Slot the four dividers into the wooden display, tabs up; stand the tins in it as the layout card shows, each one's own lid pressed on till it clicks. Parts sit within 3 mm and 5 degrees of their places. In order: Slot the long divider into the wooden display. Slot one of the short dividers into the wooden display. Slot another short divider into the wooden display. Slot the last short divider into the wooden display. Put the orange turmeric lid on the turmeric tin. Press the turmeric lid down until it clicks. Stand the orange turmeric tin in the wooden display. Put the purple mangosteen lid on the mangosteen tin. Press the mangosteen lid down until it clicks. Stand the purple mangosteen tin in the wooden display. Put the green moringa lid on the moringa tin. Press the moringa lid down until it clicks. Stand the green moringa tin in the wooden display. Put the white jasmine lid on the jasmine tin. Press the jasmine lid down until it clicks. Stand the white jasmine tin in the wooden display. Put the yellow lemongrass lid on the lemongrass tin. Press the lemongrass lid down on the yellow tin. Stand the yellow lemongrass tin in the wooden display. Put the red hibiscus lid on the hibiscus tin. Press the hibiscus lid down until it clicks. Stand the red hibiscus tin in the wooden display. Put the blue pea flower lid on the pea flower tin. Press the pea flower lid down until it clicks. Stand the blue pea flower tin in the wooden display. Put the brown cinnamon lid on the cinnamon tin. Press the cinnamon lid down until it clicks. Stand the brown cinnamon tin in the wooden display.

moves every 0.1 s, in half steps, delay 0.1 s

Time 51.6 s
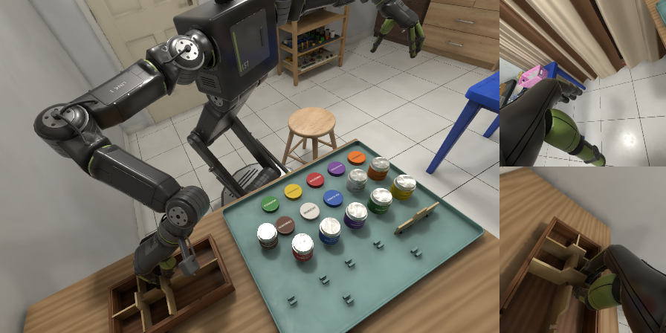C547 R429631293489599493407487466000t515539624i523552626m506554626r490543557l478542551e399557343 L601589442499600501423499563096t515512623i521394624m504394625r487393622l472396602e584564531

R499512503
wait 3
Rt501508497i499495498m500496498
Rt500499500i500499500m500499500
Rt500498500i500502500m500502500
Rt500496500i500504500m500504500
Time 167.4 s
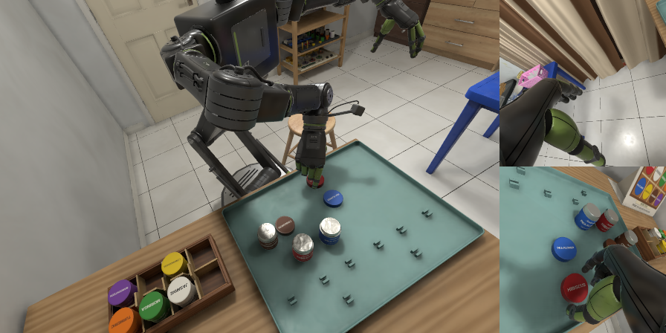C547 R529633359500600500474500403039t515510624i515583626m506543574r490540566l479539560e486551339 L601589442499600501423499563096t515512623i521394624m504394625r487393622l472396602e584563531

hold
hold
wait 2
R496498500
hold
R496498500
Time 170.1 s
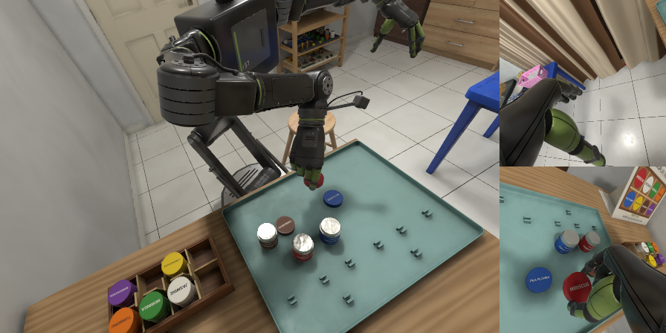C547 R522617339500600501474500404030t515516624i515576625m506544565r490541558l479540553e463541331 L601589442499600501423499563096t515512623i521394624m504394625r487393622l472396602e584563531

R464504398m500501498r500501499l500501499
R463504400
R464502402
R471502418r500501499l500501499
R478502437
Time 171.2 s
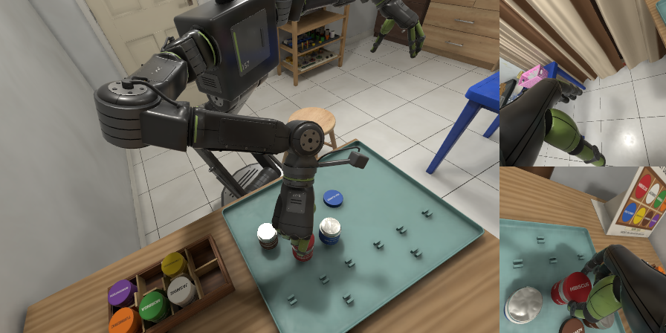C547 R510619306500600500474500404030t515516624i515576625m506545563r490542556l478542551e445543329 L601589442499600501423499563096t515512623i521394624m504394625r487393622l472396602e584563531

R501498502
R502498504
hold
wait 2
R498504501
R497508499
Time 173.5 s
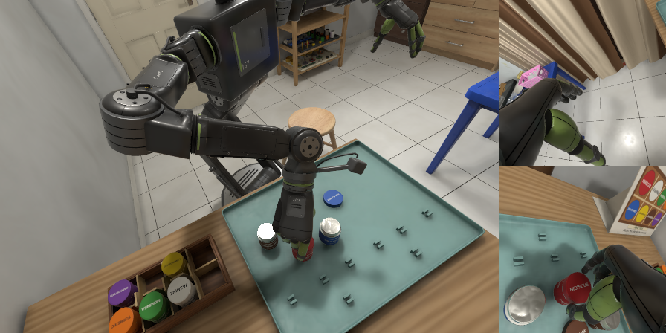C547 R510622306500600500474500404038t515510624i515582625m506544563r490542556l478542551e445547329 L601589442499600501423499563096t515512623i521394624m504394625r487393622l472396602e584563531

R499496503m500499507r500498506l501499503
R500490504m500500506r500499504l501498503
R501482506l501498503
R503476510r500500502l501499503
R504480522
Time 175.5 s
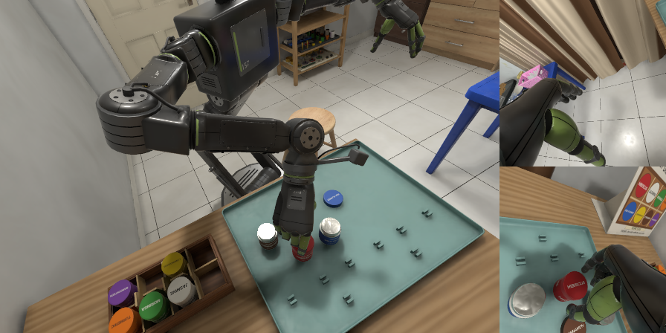C547 R511620307500600500474500404038t515510624i515583626m506543575r490541566l479539559e444547329 L601589442499600501423499563096t515512623i521394624m504394625r487393622l472396602e584563531

R498520501
R496510502
R498500501
hold
hold
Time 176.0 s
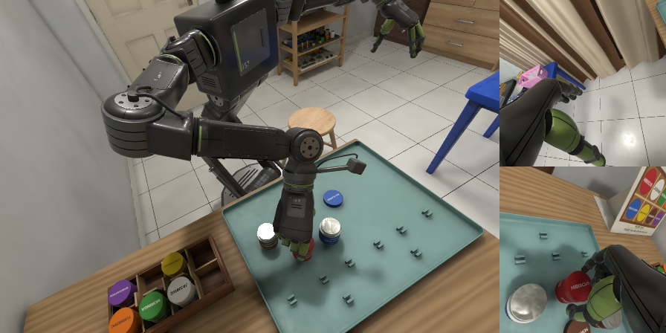C547 R510623306500600500474500404038t515510624i515583626m506543575r490541566l479539559e445548328 L601589442499600501423499563096t515512623i521394624m504394625r487393622l472396602e584563531

Rt500505500i500496500
hold
Ri500496500
Rt500504500i500495500
Ri500495500
Rt501500500i500499500
Rt501508499i501492499m500500498r500500499l500500499
Rt501517497i501484497m500500497r500500497l500500497
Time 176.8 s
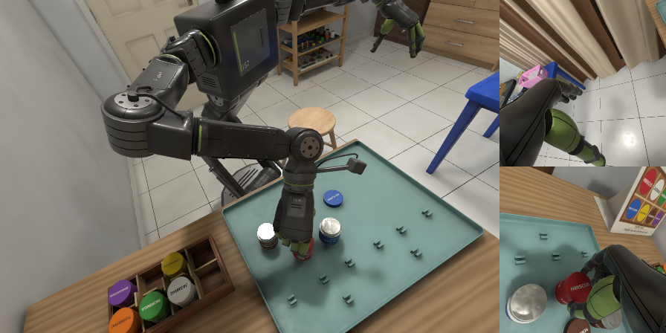C547 R510623306500600500474500404031t515515625i515578626m506543575r490541566l479539559e445548328 L601589442499600501423499563096t515512623i521394624m504394625r487393622l472396602e584563531

Rt501522496i502479495m500500497
Rm500500497r500500497l501500497
R498488501t501523495i503477495m500500497r499500497l501501498
R498468501i502478495m500500497l501501498
R498444501m500500497r500500497l500500498e493476503
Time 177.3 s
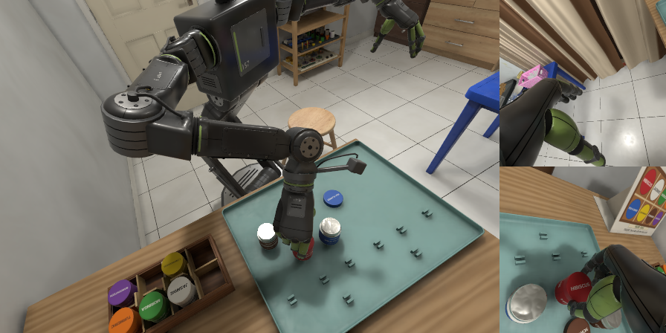C547 R510622306500600500474500404028t515516624i516576625m506543569r490540561l479540555e444547329 L601589442499600501423499563096t515512623i521394624m504394625r487393622l472396602e584563531

R499426503e489466505
R484422499m500500497r500501497l500500498
R457432490
R431456482m500500497l500501498
R411482477
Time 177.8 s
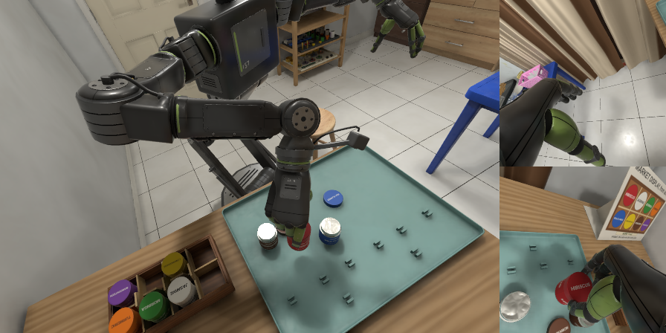C547 R507606305500600500474500404028t515516624i514576625m506543566r490541558l479540553e437541330 L601589442499600501423499563096t515512623i521394624m504394625r487393622l472396602e584563531

R401498475m500501498r500501499l500501499
R401504475
R400504477
R402502476
R402502476
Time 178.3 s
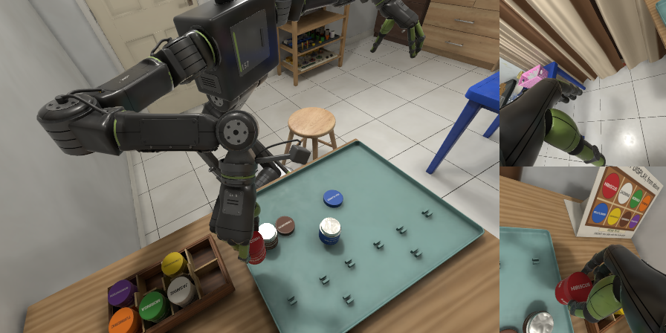C547 R479605298500600501474501404029t515517624i514576625m506544563r490542556l478541551e407551338 L601589442499600501423499563096t515512623i521394624m504394625r487393622l472396602e584563531

R404502476
R414502479498498501500
R433502486
R458500491t500523495m500501500r499501499
R482498495
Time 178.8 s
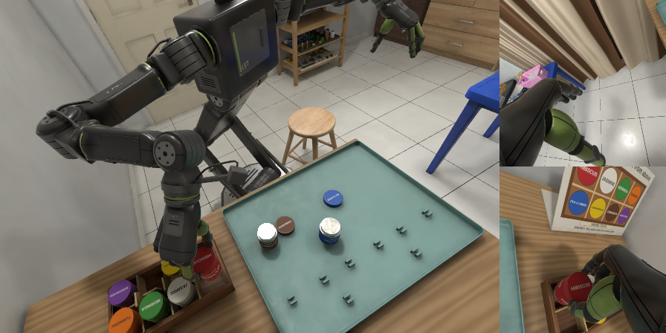C547 R457606292500600500474500403029t515517624i514576625m506544563r490542556l478541551e392561349 L601589442499600501423499563096t515512623i521394624m504394625r487393622l472396602e584563531

hold
hold
hold
hold
R500518500t501518497i503482497
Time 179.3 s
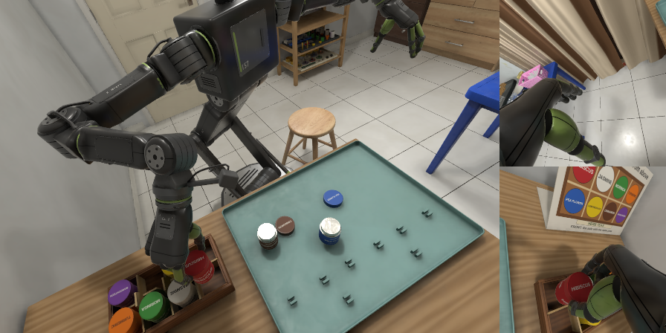C547 R456606291500600500474500403029t514517624i514576625m506545563r489543556l478541551e392561349 L601589442499600501423499563096t515512623i521394624m504394625r487393622l472396602e584563531

R503540496t501515498i503485498
R501554497t500513498i502487498
R500556500t501512498i501488498
R499546503t501511499i501489499
R499532503499500498500t501510499i500490499
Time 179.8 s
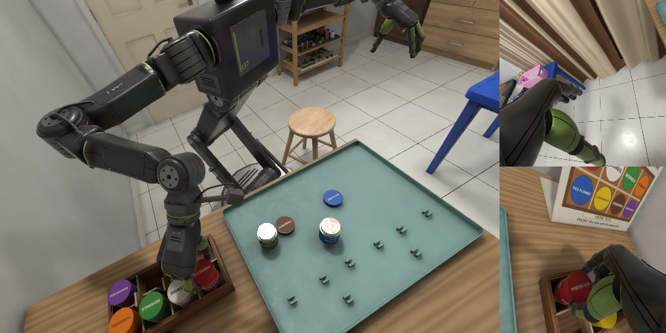C547 R456618291499600500474500403030t514516624i516577626m506545563r489543556l478541551e393560348 L601589442499600501423499563096t515512623i521394624m504394625r487393622l472396602e584563531

R499524503t501509499
R501518502
R501508502i501491499
R498502501t501509499
Rr500500501
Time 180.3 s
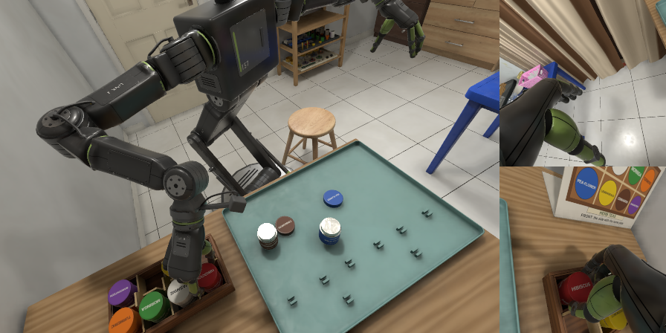C547 R456623291500600500475500403030t514516624i515577626m506545563r489543556l478541551e394559348 L601589442499600501423499563096t515512623i521394624m504394625r487393622l472396602e584563531

hold
Rt501506499i501493499
R499500503t500502500i500498500r500500499
R499498503t500499500i500501500
Rt500497500i500503500
R500494500t500496500i500504500
R501468502
R507444505i500503500m500499503r500499502l500499501
R534448524t501500500i500501500m500500506r500499504l500499503
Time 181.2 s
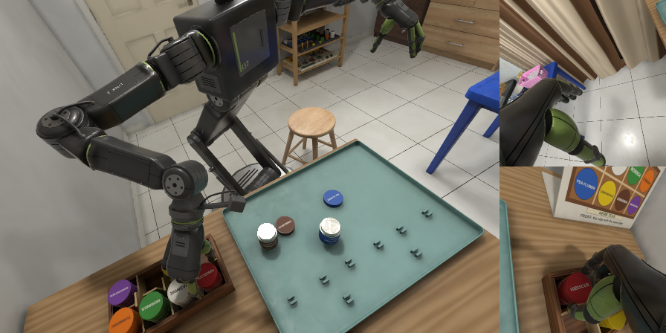C547 R456621291500600500474500403037t514512624i515581626m506545563r490543556l478541551e393560348 L601589442499600501423499563096t515512623i521394624m504394625r487393622l472396602e584563531

R564466540m500500506r500497505l501497504
R583486551m500500506r500499506l501499505
R589500555m500499505
R590506557m500499504r500501503l500500502
R591506558r500500502l500500502e591466454
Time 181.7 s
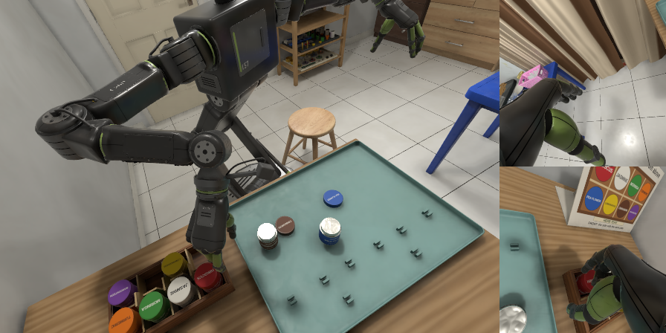C547 R475614302500600500474500403037t515512624i515582626m506544572r490540564l479539557e408553338 L601589442499600501423499563096t515512623i521394624m504394625r487393622l472396602e584563531

R588506557r500500502
R587504556m500500501l501500502
R588506557503502501500
R590504557
R590504557e614486487
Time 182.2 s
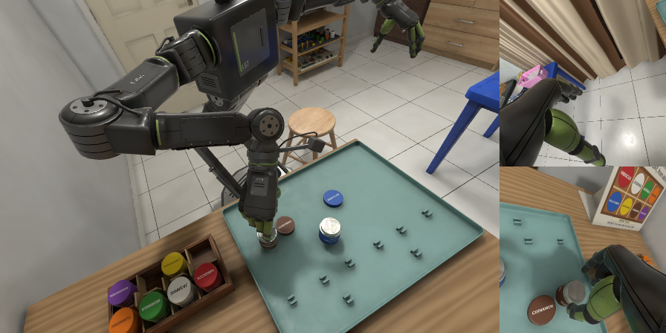C547 R499616318500600500474500404036t515512624i515582626m506544574r490541566l479539559e436547329 L601589442499600501423499563096t515512623i521394624m504394625r487393622l472396602e584563531

R588506557e614488496
R588506557
R587506556
R586504554
R583504553
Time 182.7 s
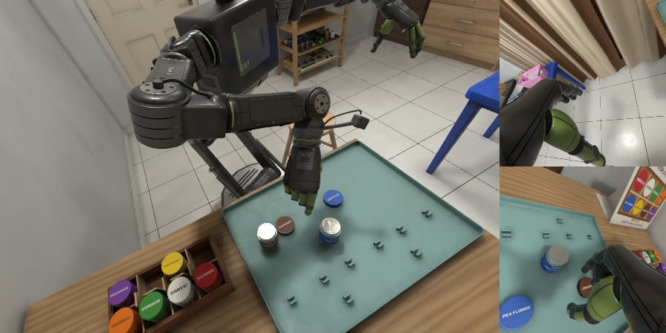C547 R523618333500600500473500404036t515512624i515582626m506544574r490541566l479539560e465546331 L601589442499600501423499563096t515512623i521394624m504394625r487393622l472396602e584563531

R567504543
R549502532
R524500517
hold
R497498499
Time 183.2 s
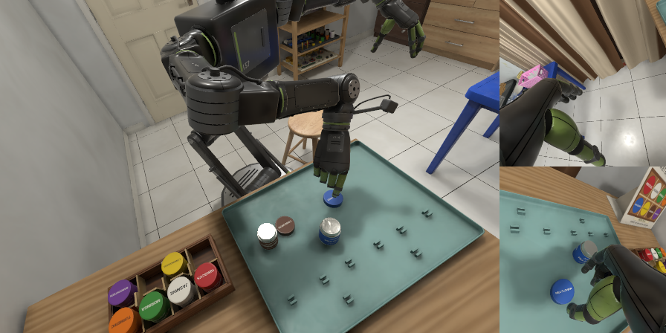C547 R537619342500600500473500404036t515512624i515582626m506544574r490541566l479539560e478548335 L601589442499600501423499563096t515512623i521394624m504394625r487393622l472396602e584563531

hold
hold
hold
R497500499
R496500497
R496498497
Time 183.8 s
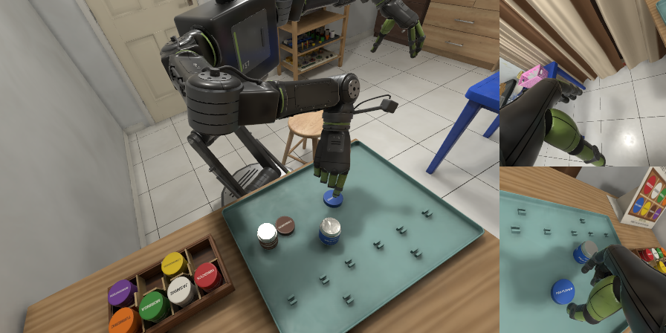C547 R537619341500600500474500404036t515512624i515582626m506544574r490541566l479539560e477548335 L601589442499600501423499563096t515512623i521394624m504394625r487393622l472396602e584563531

hold
hold
hold
R497522499t500498500i500502499
R496548500
R496562500i500501500
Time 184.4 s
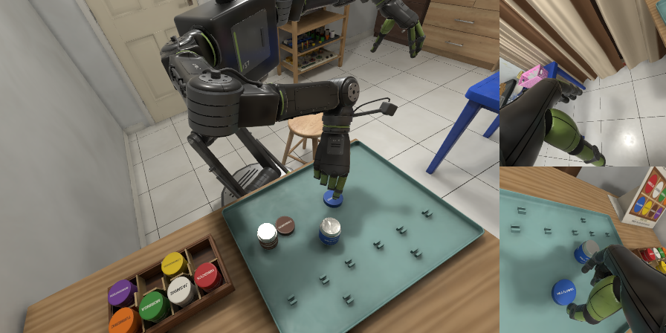C547 R537624341500600500474500404038t515511624i515584625m506544574r490541566l479539560e478550335 L601589442499600501423499563096t515512623i521394624m504394625r487393622l472396602e584563531

R497556499
R498544501
R496532502
R496516500
hold
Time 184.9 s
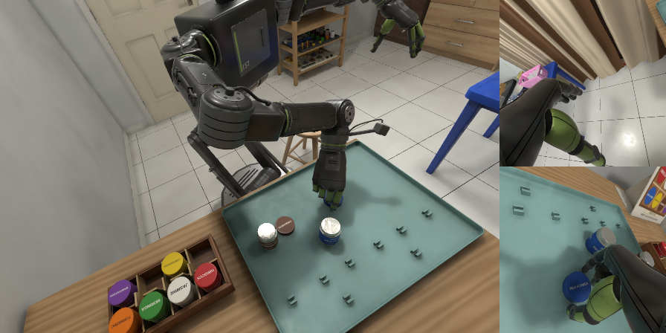C547 R537635341500600500474500404039t515510624i515584625m506544574r490541566l479539560e480556336 L601589442499600501423499563096t515512623i521394624m504394625r487393622l472396602e584563531

R498498501
R498498501
Rt500505500i500495500
hold
Rt500505500i500495500
Rt500504500i500495500
Ri500495500
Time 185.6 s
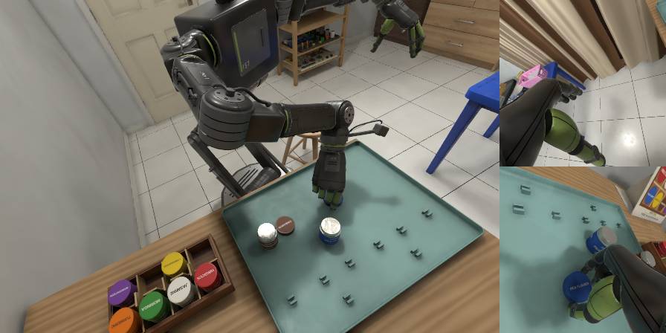C547 R537635341500600500474500404032t515515624i515578626m506544574r490541566l479539560e480556336 L601589442499600501423499563096t515512623i521394624m504394625r487393622l472396602e584563531

Ri500497500
Rt501507499i501493499m500500498r500500498l500501498
Rt501512498i501489498m500500497r500500497l500500497
R497494499t501511499m500500497l501500497
R497470499t501513498i501488498m500500497r500500497l501500497
R497444499t501512499m500500497r500500497
R497420495m500500497l500500498
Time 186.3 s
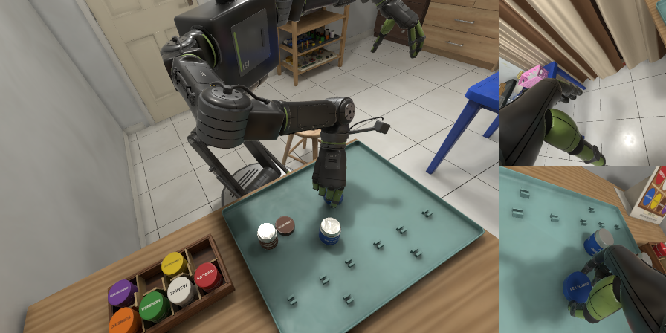C547 R537629341500600500474500404030t515516624i515577625m506544570r490541561l479539555e479553335 L601589442499600501423499563096t515512623i521394624m504394625r487393622l472396602e584563531

R493414486m500500497r500500497l500500498
R483440455
R472478425m500500497r500501497l500501498
R466500407e446492484
R467508409m500500497r500501498
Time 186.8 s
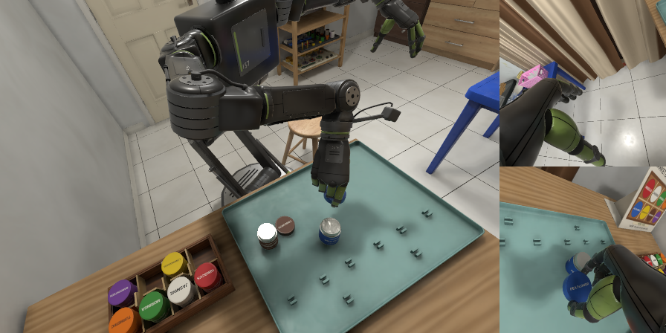C547 R532617327500600501474501404030t515516624i515577625m506544565r490541558l479540552e468546332 L601589442499600501423499563096t515512623i521394624m504394625r487393622l472396602e584563531

R473506426m500501498r500501498l500501499
R482504449
R490500474
hold
R498498501
